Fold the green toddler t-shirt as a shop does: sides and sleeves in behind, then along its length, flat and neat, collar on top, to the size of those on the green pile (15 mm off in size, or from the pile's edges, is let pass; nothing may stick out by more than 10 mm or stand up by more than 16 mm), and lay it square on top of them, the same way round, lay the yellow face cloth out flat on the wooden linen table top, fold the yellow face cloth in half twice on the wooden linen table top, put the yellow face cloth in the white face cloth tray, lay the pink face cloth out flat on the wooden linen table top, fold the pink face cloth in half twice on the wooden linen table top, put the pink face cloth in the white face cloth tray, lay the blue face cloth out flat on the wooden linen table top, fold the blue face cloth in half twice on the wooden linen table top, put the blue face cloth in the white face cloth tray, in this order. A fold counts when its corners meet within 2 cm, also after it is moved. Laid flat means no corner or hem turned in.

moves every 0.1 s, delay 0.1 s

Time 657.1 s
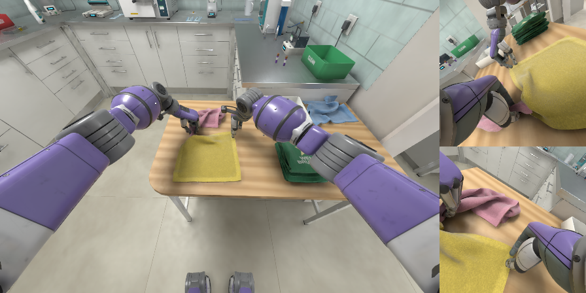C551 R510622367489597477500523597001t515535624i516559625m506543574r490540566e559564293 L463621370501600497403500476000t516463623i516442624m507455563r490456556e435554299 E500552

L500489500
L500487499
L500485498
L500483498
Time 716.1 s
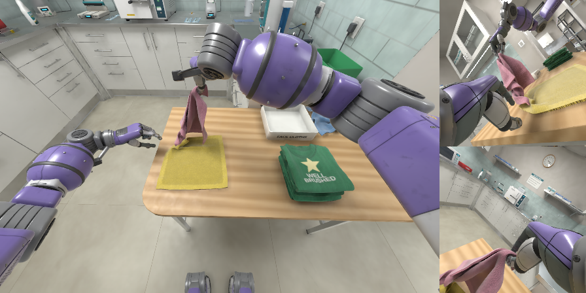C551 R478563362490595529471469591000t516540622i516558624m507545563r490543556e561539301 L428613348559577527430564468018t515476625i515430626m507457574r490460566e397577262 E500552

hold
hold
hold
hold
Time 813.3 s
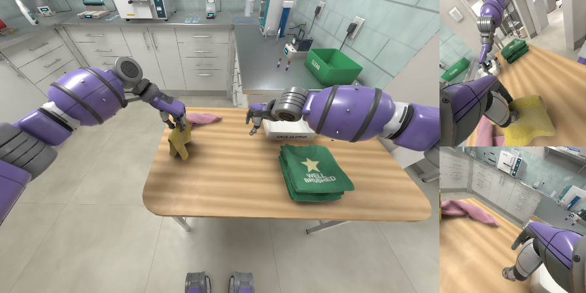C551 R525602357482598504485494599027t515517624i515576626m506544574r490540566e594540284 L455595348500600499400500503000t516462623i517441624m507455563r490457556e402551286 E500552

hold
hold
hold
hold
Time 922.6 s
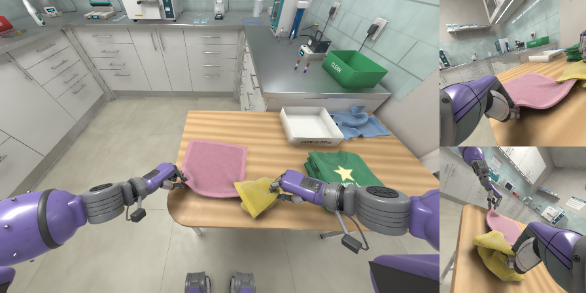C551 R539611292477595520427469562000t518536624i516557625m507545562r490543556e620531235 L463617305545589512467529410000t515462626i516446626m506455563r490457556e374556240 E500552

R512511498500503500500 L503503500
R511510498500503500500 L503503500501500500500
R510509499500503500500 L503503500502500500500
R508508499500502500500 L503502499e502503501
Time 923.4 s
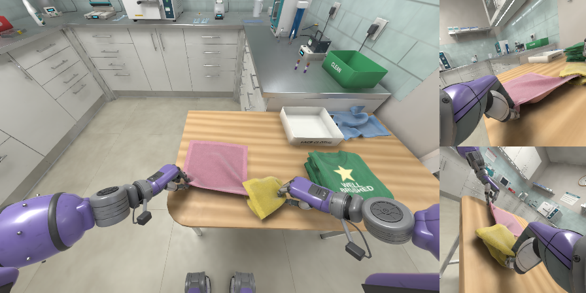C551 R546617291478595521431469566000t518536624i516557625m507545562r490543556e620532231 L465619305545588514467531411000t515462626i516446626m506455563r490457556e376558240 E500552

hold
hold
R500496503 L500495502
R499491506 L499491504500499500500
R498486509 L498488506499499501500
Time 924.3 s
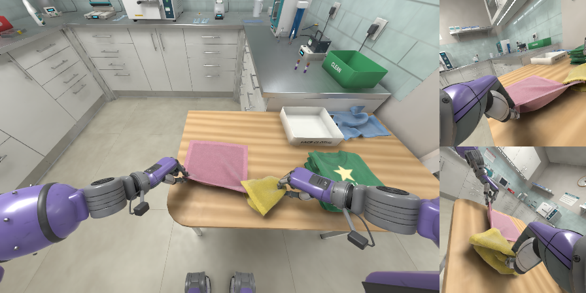C551 R545610296478595521431469566000t518536624i516557625m507545562r490543556e620532230 L464612308544589513468529410000t515462626i516446626m506455563r490457556e375555242 E500552

R496479513 L498482511498498502500
R496478514 L498481512498498502500
R495477515 L498480513
R494476517500501500500 L497479515499499502500
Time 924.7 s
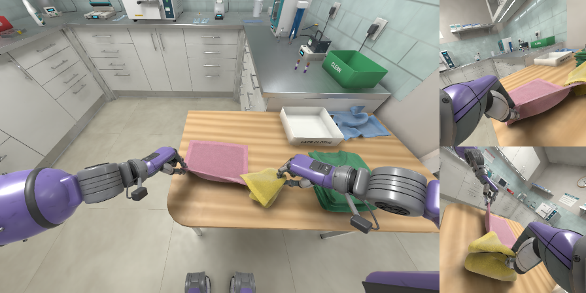C551 R543600302478595521431470566000t518536624i516557625m507545562r490543556e620531232 L463604314541590512470526408000t515462626i516446626m506455563r490457556e374550246 E500552

R494475518 L497478516499498502500
R494475519e500493513 L497477517499498502500
R494474520501501500500e499491516 L497476518499498502500
R493473521501502500500 L497476520499497502500
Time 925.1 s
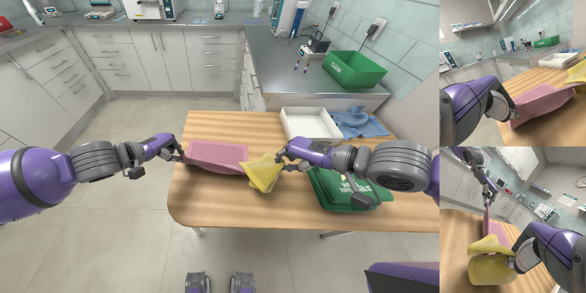C551 R540590311478595522432469566000t518536624i516557625m507545562r490543556e620529237 L462595321538592512472524407000t515462626i516446626m506455563r490457556e374547251 E500552

R492473521500502500500e497485520 L497476520498497501500e502498509
R492472522500502501500e495482521 L497474522499497501500e503493515
R492471524e494481522 L496474523499497502500
R492474524500502500500 L496476523499497502500
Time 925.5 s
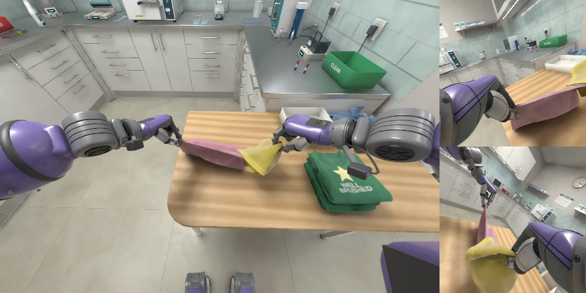C551 R537580318479595522434469568000t517536624i516557625m507545562r490543556e619523243 L461586328536593511475521406000t515462626i516446626m506455563r490457556e376545255 E500552

R491472525 L497474525499498502500
R492474526500502500500 L497476526499498502500
R492475525 L497478525499497502500
R492476526501502500500 L497480526499497502500
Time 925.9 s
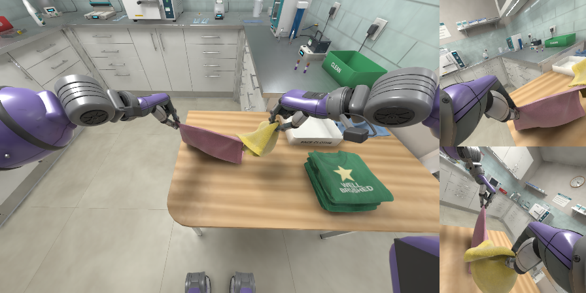C551 R534569328479595522435470570000t517536623i516557625m507545562r490543556e615516252 L459576338533594511477519404000t515462626i516446626m506455563r490457556e378542262 E500552

R493479526 L497483525499497502500
R493480527501502500500t500518494 L497484526500497502500
R493481527 L497485526500497502500
R494483527500502500500 L497487526500497502500
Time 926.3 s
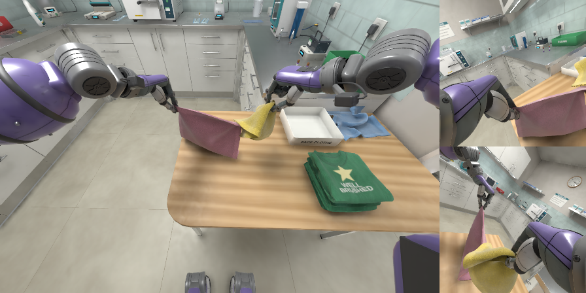C551 R530559341480595523437469571000t517536624i516558625m507545562r490543556e609507262 L458568350529595511481517403000t515462626i516446626m506455563r490457556e383541271 E500552

R495484527500502500500t500518493i503482493 L497488526500497502500
R495485526500502500500t500519493e487494517 L497488526500497502500e512493517
R495486526 L498489526499497502500e513492517
R496488526501502500500 L498491526500497502500
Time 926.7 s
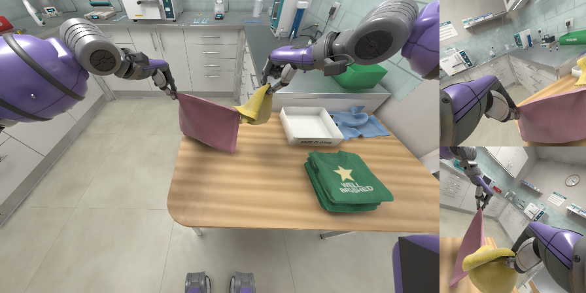C551 R528553351480595523438470573000t517536624i516558625m507545562r490543556e603503269 L456564361526596511485516402000t515462626i516446626m506455563r490457556e389538278 E500552

R497488525i504481492 L498492525500497501500
R497491523500502500500e489501514 L498493523500498501500
R497491522e490503513 L498493522500498502500
R497492521500501500500i500481492 L499494521500498502500
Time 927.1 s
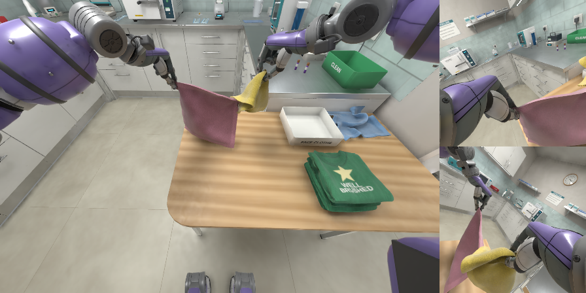C551 R527549361481595524440470574000t518537624i520557625m507545563r490543556e598503275 L456560371524596511487515402000t515462626i516446626m506455563r490457556e394536284 E500552

R497493520501501500500 L499496519500498501500
R497494517 L499496516500498501500
R498495515500501500500 L498497514500498501500
L499498508
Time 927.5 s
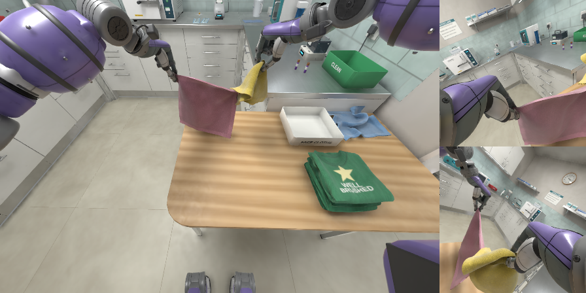C551 R526547368481595524440469574000t516537624i517558625m507545563r490543556e595503279 L455559377523597512489514402000t515462626i516446626m506455563r490457556e398535288 E500552

R500499503
hold
L500500500
hold
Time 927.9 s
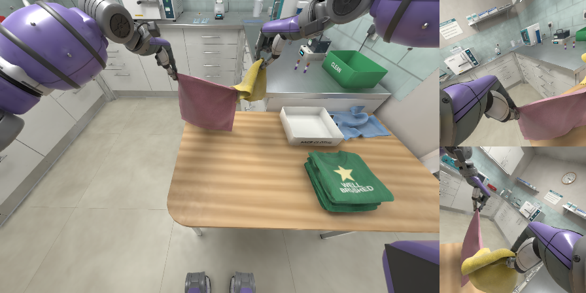C551 R526546369481595524441469575000t516537624i517558625m507545562r490543556e594503280 L455559378522597512490514402000t515462626i516446626m506455563r490457556e400535289 E500552

hold
hold
R500500500
hold
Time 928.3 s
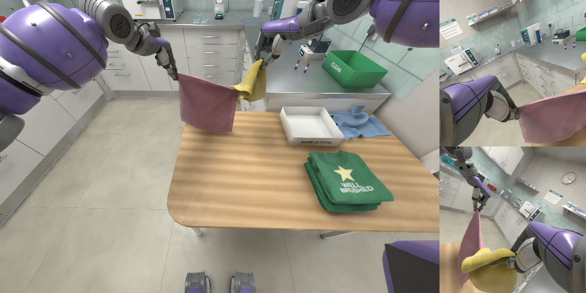C551 R526546369481595524441469575000t516537624i517558625m507545562r490543556e594503280 L455559378522597512490514402000t515462626i516446626m506455563r490457556e400535289 E500552

hold
hold
hold
hold
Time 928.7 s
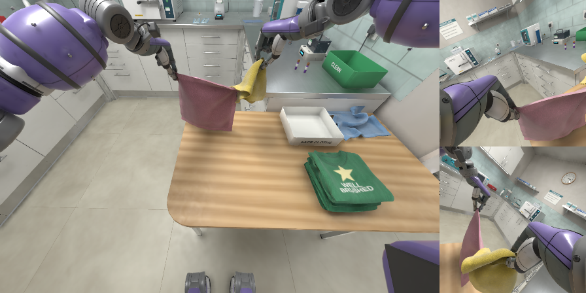C551 R526546369481595524441469575000t516537624i517558625m507545563r490543556e594503280 L455559378522597512490514402000t515462626i516446626m506455563r490457556e400535289 E500552

hold
hold
hold
hold
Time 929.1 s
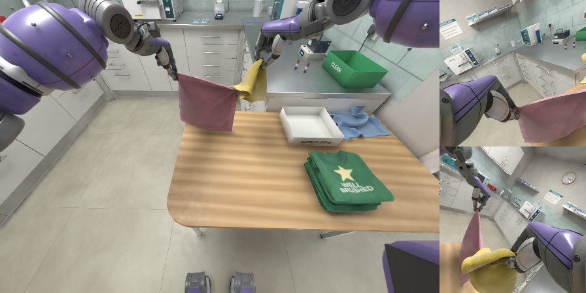C551 R526546369481595524441469575000t516537624i517558625m507545562r490543556e594503280 L455559378522597512490514402000t515462626i516446626m506455563r490457556e400535289 E500552

hold
hold
R499503497 L500503497
R498507493 L499507494
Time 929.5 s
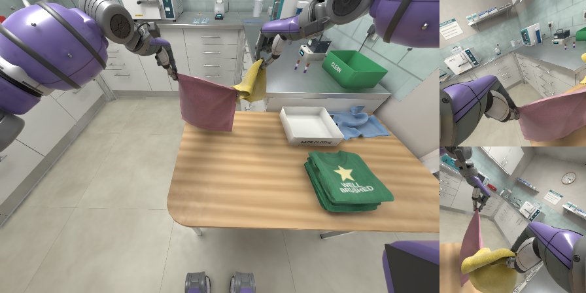C551 R526546369481595524441469575000t516537624i517558625m507545562r490543556e594503280 L455559378522597512490514402000t515462626i516446626m506455563r490457556e400535289 E500552

R497510491 L499510491501501499500
R497511490500499500500 L499511490
R497512489 L499512489
R496513488500499500500 L499513489501501500500
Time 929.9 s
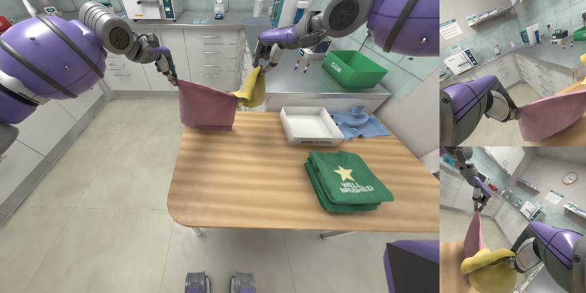C551 R525551365481595524440469574000t516537624i517558625m507545562r490543556e595503279 L455563375523596513489515402000t515462626i516446626m506455563r490457556e397537286 E500552

R496514487500498500500 L499513488501501499500e489504489
R496514485 L499514486501501499500
R496515484500499501500 L498514485501501499500
R495516483500499501500 L499516484501501499500
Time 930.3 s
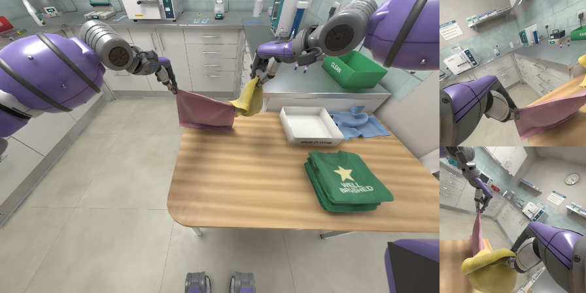C551 R523556360481595524439469573000t516537624i517558625m507545563r490543556e596503278 L454568370524596514488517402000t515462626i516446626m506455563r490457556e393539282 E500552

R496517483500498500500 L499516484501501499500
R496516483 L499516483501501499500
R496517482500498500500 L499517481501501499500
R495518480 L499517480501501499500
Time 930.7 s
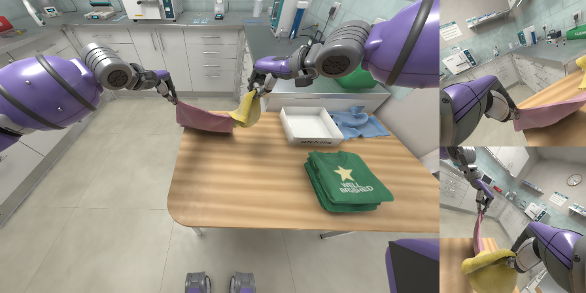C551 R521563353480595524438469572000t516537624i517558625m507545562r490543556e598504276 L454575363525596515487519403000t515462626i516446626m506455563r490457556e389543277 E500552

R496518479500498500500 L499517479501501499500
R496517479500498500500 L500517479501502499500
R496518478500498500500 L499518478501502499500
R496518477500498500500 L499518477501503498500
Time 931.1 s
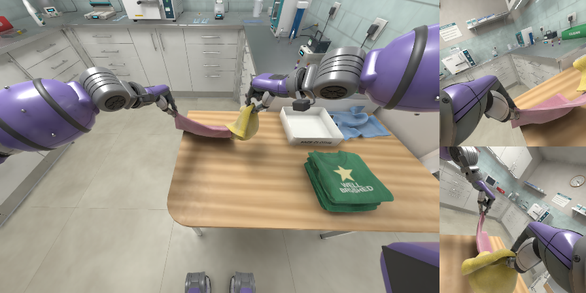C551 R519570345479595523436469570000t516537624i517558625m507545563r490543556e602509274 L454582355527595517486521403000t515462626i516446626m506455563r490457556e384546270 E500552

R496518476500497500500 L499518475501503498500
R496517476 L500517474501503499500
R496518475499497500500 L501517474501503499500e490499482
R497518476499497500500 L501517475501503498500
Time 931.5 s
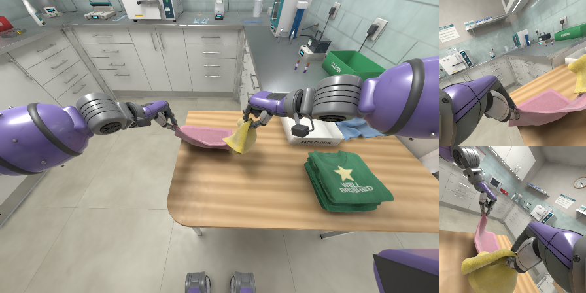C551 R518578335478595523434469568000t516537624i517558625m507545562r490543556e605516271 L454589344529594517482523404000t515462626i516446626m506455563r490457556e380548262 E500552

R498518478 L501517477501503498500
R500519480500499500500e505511494 L502517477500503498500
R504520481e505507493 L503516479500503498500
R507520482e506507491 L504516481500502498500
